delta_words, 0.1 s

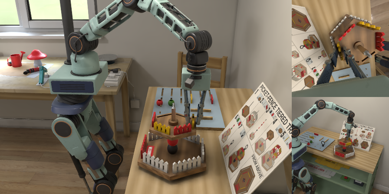R 162 514 950, -1 100 1, -99 -1 14, 24. Base. Camera 701, -1 41 91, 100 2 0

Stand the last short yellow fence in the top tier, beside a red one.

R up 10 tipaway 0 B500500500
